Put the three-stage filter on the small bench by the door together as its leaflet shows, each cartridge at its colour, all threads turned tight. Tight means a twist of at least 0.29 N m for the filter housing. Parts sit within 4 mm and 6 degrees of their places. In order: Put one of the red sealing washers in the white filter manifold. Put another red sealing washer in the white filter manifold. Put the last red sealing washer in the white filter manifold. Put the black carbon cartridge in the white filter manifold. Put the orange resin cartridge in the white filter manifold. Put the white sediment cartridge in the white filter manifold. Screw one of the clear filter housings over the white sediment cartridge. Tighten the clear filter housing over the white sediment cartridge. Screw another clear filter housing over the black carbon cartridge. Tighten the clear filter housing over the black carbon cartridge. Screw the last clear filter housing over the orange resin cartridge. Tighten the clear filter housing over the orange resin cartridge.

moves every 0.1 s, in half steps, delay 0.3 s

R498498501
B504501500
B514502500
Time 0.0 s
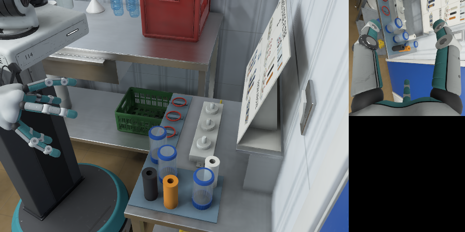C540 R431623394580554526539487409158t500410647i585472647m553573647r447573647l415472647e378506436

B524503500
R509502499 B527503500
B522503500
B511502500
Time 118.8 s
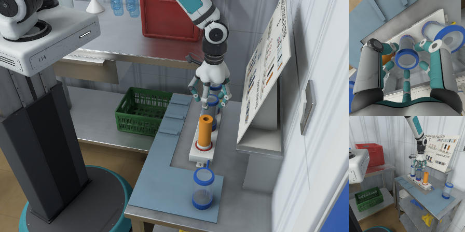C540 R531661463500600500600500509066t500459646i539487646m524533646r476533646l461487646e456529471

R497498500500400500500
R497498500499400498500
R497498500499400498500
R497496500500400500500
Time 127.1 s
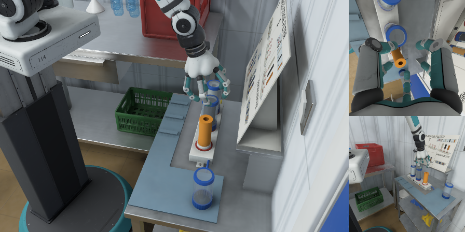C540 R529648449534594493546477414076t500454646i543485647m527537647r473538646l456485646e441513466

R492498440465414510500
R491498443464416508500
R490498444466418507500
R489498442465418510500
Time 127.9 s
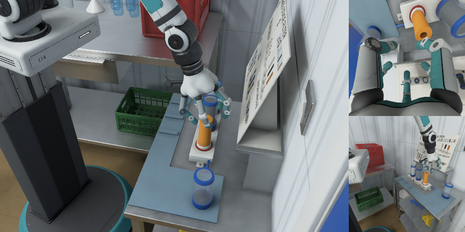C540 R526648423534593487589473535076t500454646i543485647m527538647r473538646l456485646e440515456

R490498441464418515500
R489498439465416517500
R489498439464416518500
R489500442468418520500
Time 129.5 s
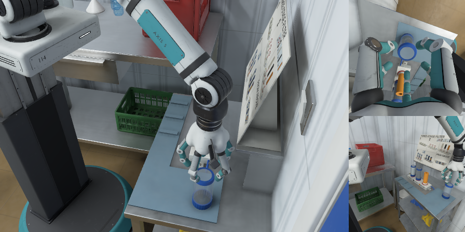C540 R521659387500600500437500577076t500454646i543485647m527538647r473538646l456485646e450540435

hold
R499500498
hold
hold
R498510501i499501500m500499500
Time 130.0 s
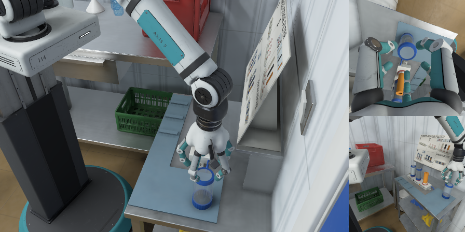C540 R521659387500600500437500577076t500454646i543485647m527538647r473538646l456485646e450540435

R498524501t500504500i496502500m498496500r502497501l503501501
R497534500t500505500i495502500m497495500l504502501
R496536501i495502500r502496500
R496530501t500505500i495502500m497496500r503496500l505502500
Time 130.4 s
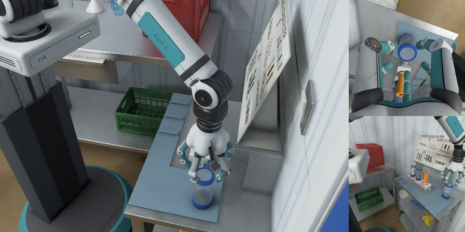C540 R521662387500600500437500577075t500454646i542486647m527537647r473537646l456485646e451542434

R498520501t500505500i495502500m497496500r503495500l505502500
R498510501i495502500m497496500r503496500l506502500
Rt500505500i495502500m497496500r503496500l505502500
Rt500505500i495502500m497496500r503496500l506502500
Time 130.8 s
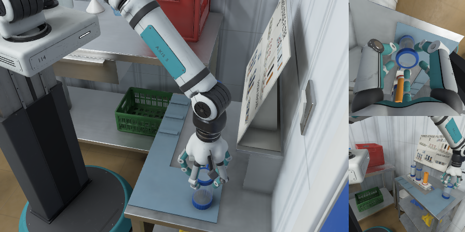C540 R521669387500600500437500577063t500461646i536488647m523531647r476533647l462488647e453546433

R497498500i499500500m497496500r503496500l506502500
Rt500501500i498501499m499499499r501499499l502500499
Rt500504498i492503497m495494497r504494497l507502497
Rt500508496i486505494m492489494r507490495l512504494
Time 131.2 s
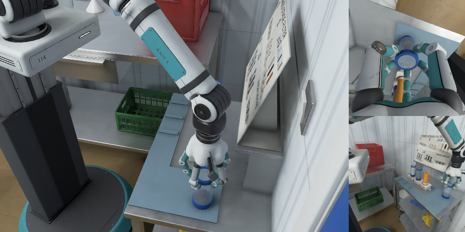C540 R521670387500600500437500577055t500466647i533489647m521529647r479529647l467489647e453546433

Rt500511496i483506493m490486493r510486494l516506493
hold
R496496501
Rl515505494
hold
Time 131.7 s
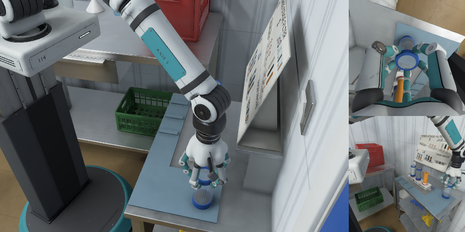C540 R521670387500600500437500577052t500467646i532490646m520528646r479528646l468489646e453546433

Rm490487494r510488494
hold
R497490500
R497478500
R498458504
R499432513500498500500
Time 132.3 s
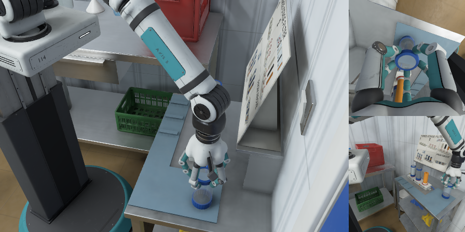C540 R521669387500600500437500577052t500467646i532490646m520528646r479528646l468489646e452545433

R499418530500494500500
R501416550500490500500
R502422569500486500500
R506432581500484500500
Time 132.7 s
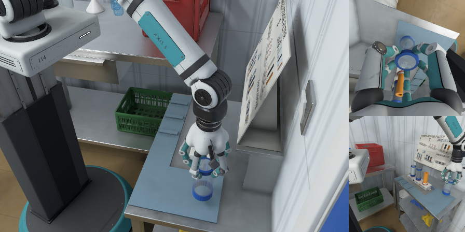C540 R521656391500600500435500576052t500467646i532490646m520528646r479528646l468489646e449536437

R505438587500484500500
R505440587501484502500
R505440587501484502500
R505440587500482500500
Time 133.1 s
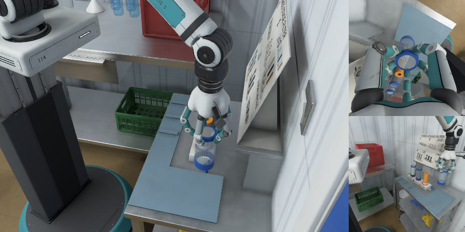C540 R522643405501600499428501569052t500467646i532490646m520528646r479528646l468489646e446526445

R505438587500482500500
R502440587503484500500
R502466572503486500500
R501510550501490502500
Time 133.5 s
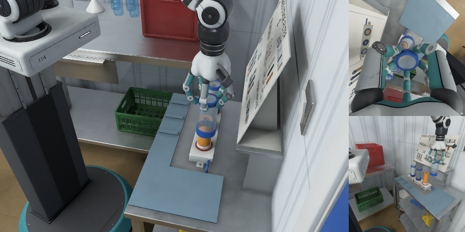C540 R524628428500600499418501558052t500467646i532490646m520528646r479528646l468489646e440515459

R501536526501494502500
R499536508
R496522501
hold
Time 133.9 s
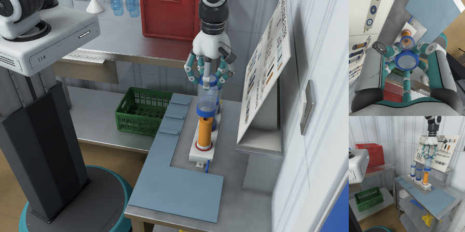C540 R525628440499600500414500551052t500467646i532490646m520528646r479528646l468489646e441514463

hold
hold
R499498498
R499504498
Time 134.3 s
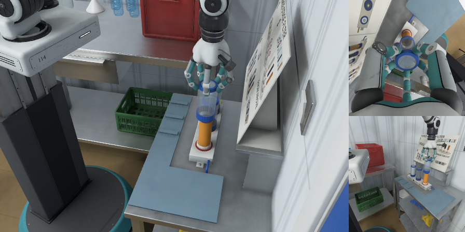C540 R525631440500600500414500551052t500467646i532490646m520528646r479528646l468489646e442514463

R500512497
R500522497
R499534498
R497552500
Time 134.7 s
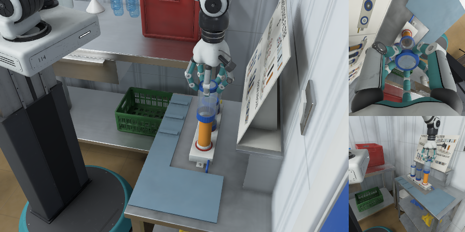C540 R526633440500600500414500551052t500467646i532490646m520528646r479528646l468489646e443515463

R497570500
R497576500
R497572500
R497556500
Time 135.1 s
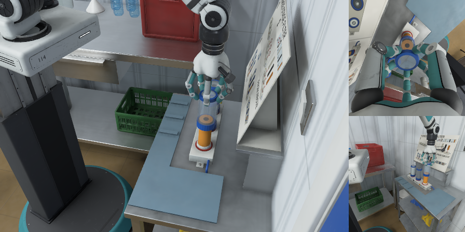C540 R526645439499600500414499551052t500467646i532490646m520528646r479528646l468489646e448520461

R497538500
R497524500
R496516498
R496508498
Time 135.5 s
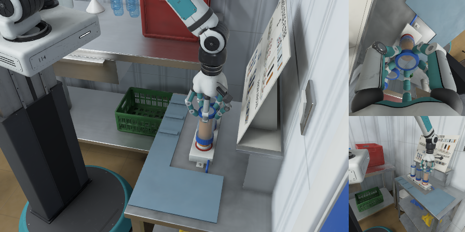C540 R526657439499600500414499551052t500467646i532490646m520528646r479528646l468489646e452526460

R497502500
hold
R502498499499500498500
hold
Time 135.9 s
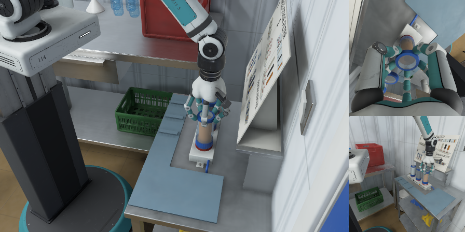C540 R526661439500600500414500551053t500467646i532490646m521528646r479529646l468490646e454528459

hold
R500500500500514500500
R500500500500530500500
R500500500500550497500
R500500500500570497500
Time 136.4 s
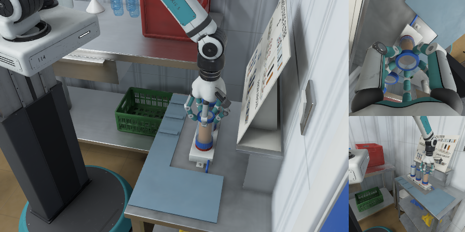C540 R526661439500600500415500552053t500468646i532490646m521528646r480529646l468490646e454528460

R500500500500588500500
R502500499500600500500
R502500499500604500500t500509496i484506494m488488494r509487495l514504495
R500500500499604498500
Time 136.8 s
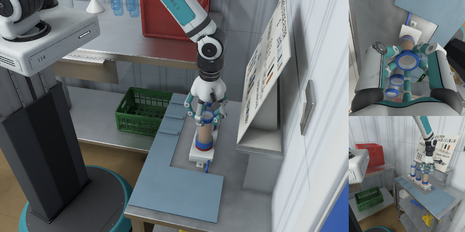C540 R526661439500600500438500578053t500468646i532490646m521528646r480529646l468491646e454528459

R502500499499602498500
R502500499500602497500
R502500499500604497500i484508493m487488494r508488495l513504495
R503500500500604500500
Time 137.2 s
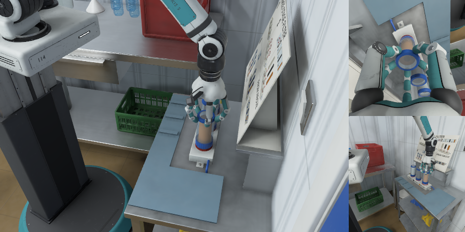C540 R525661439500600499519501598052t500467646i532489647m522528646r481529646l469490646e454528459

R503500500500604500500
R502500499499604498500
R502500499500604497500
R503500498500602497500
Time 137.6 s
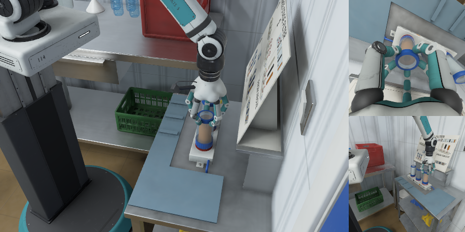C540 R525661439499600500577501564052t500467646i532489647m521527646r480528646l468490646e454529459

R503500498499602498500
R503500498499604498500
R503500498500604497500
R503500498502604499500
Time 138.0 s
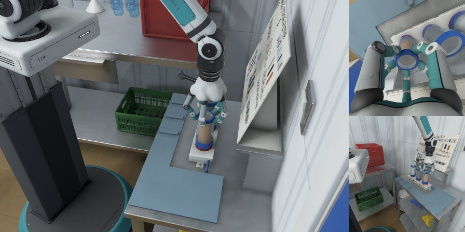C540 R525661440500600500598500482052t500466646i532489646m520527646r480527646l468489646e454528460

R502500496500604500500
R500500497499604498500
R500500497499602498500
R500500497500602497500
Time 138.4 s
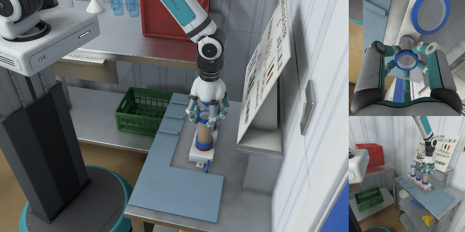C540 R526661440499600500557500418052t500466646i531489646m519527646r479527646l467488646e454529459

R500500497500604497500
R500500497499604498500i485506494m491488494r511489495l515507495
R500500497499604498500
R500500497499604498500
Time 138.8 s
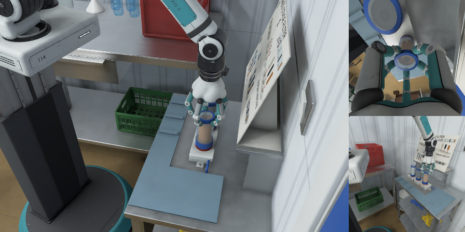C540 R526661440500600500492500400052t500466646i531490646m519528646r478528646l467488646e454529459

R500500497500604497500
R500500497500602497500
R499500498499602498500
R500500500499572498500
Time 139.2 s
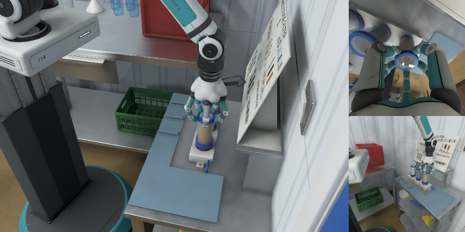C540 R526661439500600500418500443052t500467645i531490646m519528646r478529646l467489646e454529459

R500500500499530498500
R499500498500508500500
hold
hold
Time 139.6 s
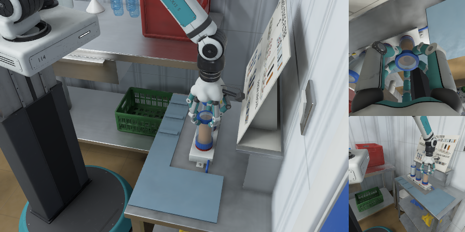C540 R526661439500600500400500499053t500468645i531491646m520529646r479529646l467490646e454529459

R497498500t500508497i486505494m491488495r510489495l513504495
R497496500499498498500t500504499i494502498m496494498r505495498l506502498
R497496500499496498500t500500499i500501500m500501500r500500501l500501500
R497496500499494498500t500499500i501500500r499500500l499500500
R497496500500488500500m501500500r500501500
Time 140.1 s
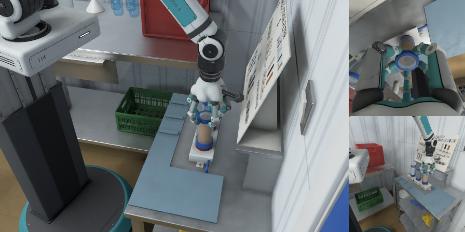C540 R526661439500600500400500501053t500468645i531491646m520529646r479529646l467490646e454529459

R497498500500480500500t500499500i500499500m501500500r500501500l499500500
R497498500500462500500t500498500i501499500m501501500r500502500l498500500
R496498501500442500500t500495500i505497499m503504499r498504499l494498499
R496498501500422500500t500494501i506497500m503503500l494498500
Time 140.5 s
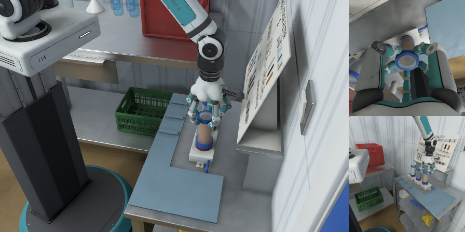C540 R526661440500600500400500493057t500466646i534491647m521531647r477531647l466490647e454528460

R497498500500408500500r498502500l496498500
R497498500500400500500r499500500
R496498498500398500500t500498500
R496498498500400500500
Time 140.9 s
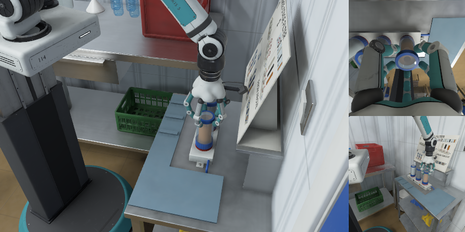C540 R526661440500600500411500454064t500462646i537489646m523533646r476534646l462488646e454528460

R497498500500400500500t500499500
R497498500500400500500
R497498500500400500500
R497498500500400500500
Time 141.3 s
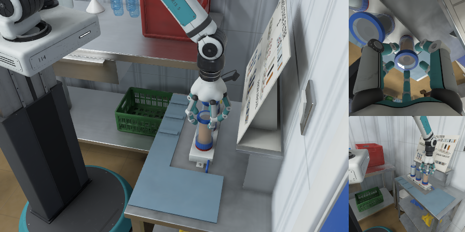C540 R526661440500600499477499403067t500459646i539488647m524534647r475534646l460487647e454528460

R497496500500400500500
R497496500501400502500
R497498500501400502500
R497500500500400500500
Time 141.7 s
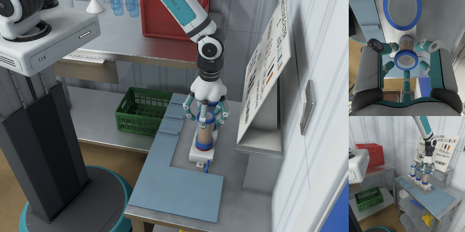C540 R526661440500600499543499410067t500458646i539488647m524534647r475534646l460487647e454528460

R497498500500400500500
R497498500500398500500
R497498500500398500500
R496498498500400500500
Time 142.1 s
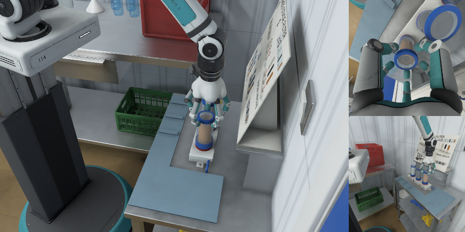C540 R526661440500600500594500465067t500458646i539488647m524534647r475534646l460487647e454528460

R496498498500400500500
R497498500500400500500
R497498500500400500500
R497498500500400500500
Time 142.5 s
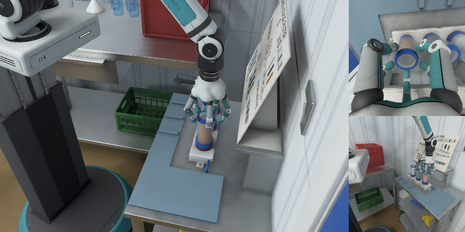C540 R526661440500600500587500549067t500458646i539488647m524534647r475534646l460487647e454528460

R497498500500400500500
R497498500500400500500
R497498500500400500500
R497496500500400500500
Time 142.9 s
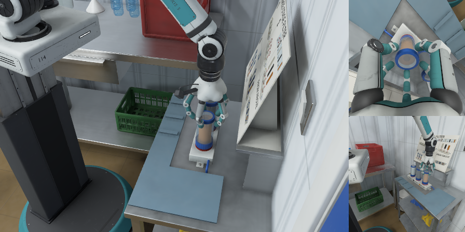C540 R526661440500600500528500596067t500458646i539488647m524534647r475534646l460487647e454528460

R497496500500400500500
R497498500500400500500
R497498500500406500500
R497498500502442499500
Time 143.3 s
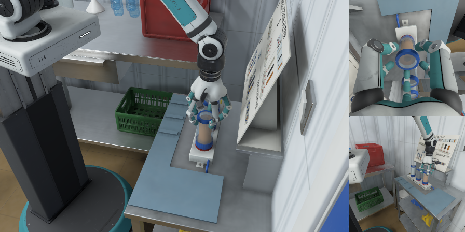C540 R526661440500600500454500589067t500458646i539488647m524534647r475534646l460487647e454528460

R497498500500480497500
hold
hold
R497498500500504500500t500501500i498500500m499498500r501499500l502500500
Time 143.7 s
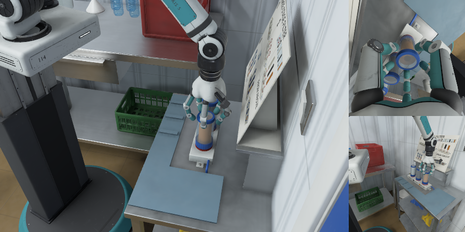C540 R526661440500600500414500551067t500458646i539488647m524534647r475534646l460487647e454528460

R497498500500506500500t500505500i495501500m497495500r503496500l505501500
R497498500500510500500t500508500i492503500m495493500r505493500l508502500
R496498498500516500500t500510500i495502500m497496500r506491500l510503500
R496498498500536500500t500505500i495502500m499500500r503496500l505502500
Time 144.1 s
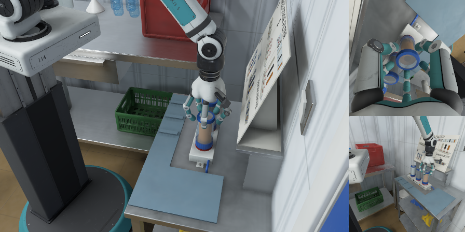C540 R526661440500600500415500552066t500459646i539488647m524533647r476533646l461487647e454528460

R497498500500558500500t500501500i498501499m498498499r501499500l501500500
R497498500500580500500t500503498i493502497m495493497r504495497l505502497
R497498500500594500500t500508496i488504495m491488495r507490495l510503495
R497498500500600500500t500510496i485506494m489487494r509487494l514504494
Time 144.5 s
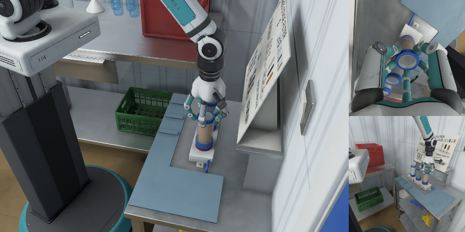C540 R526661440500600500428500569055t500466647i534489647m522530647r479529647l467489647e454528460

R497498500502602499500r508488495
R498496501502602499500m490488495
R498496501500600500500
R500498500500600500500m491489495
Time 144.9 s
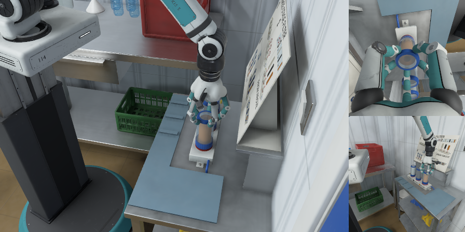C540 R526661439500600500491500600053t500466646i533488646m521528646r480528646l468490646e454528459

R500498500499602498500
R498496501499602498500
R500496500502602499500
R500498500502600499500
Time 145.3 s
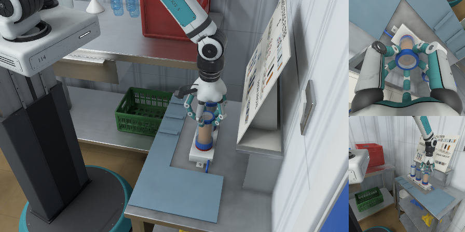C540 R525661439500600500555500583052t500466646i533488646m521528647r480527646l468489646e454528459

R500498500499600498500
R500498500499602498500
R500496500502602499500
R500498500502602499500
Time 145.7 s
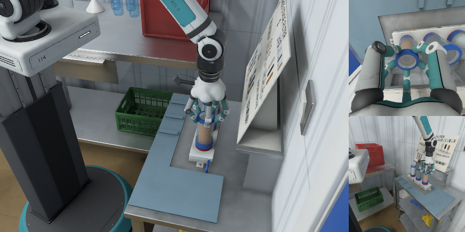C540 R525661439500600500599500511052t500466646i533488646m521527646r480527646l468489646e454528460

R500498500499602498500
R500496500499600498500
R502498499500600500500
R502498499500602500500
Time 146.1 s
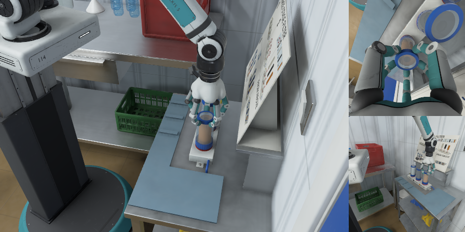C540 R525662440500600500584500446052t500466646i532488646m520528646r479527646l468489646e454528459

R500496500499602498500
R500498500499600498500
R502498499500600497500
R499498498500602497500
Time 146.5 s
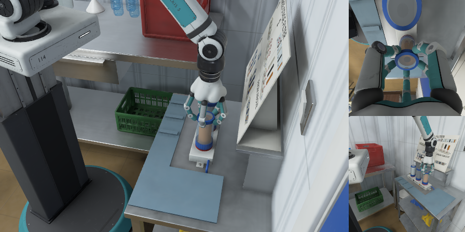C540 R525662440499600500513500401052t500466646i532489646m520528646r479527646l468489646e454529460

R499498498499602498500t500510496i488506495m493488495
R499498498500602500500
R499498498500602500500
R499498498500600500500
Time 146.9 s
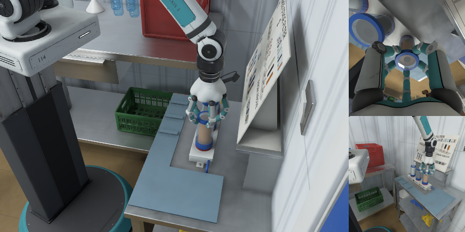C540 R525662440500600500448500415052t500466646i532489646m520528646r479527646l468489646e454528459

R499498498499594498500
R499496498499558498500
R499496498500520500500
hold
